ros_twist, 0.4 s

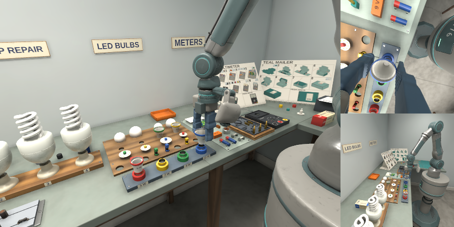R 357 144 81, -5 0 -100, -100 -1 5, 55. Base. Camera -42 502 385, 82 -43 -37, -48 -87 -6

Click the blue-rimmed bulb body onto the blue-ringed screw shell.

twist: {linear: {x: 0.000, y: 0.001, z: -0.026}, angular: {x: 0.00, y: 0.00, z: 0.00}}
gripper: {position: 0.041}
cmd_vel: {linear: {x: 0.000, y: 0.000}, angular: {z: 0.000}}
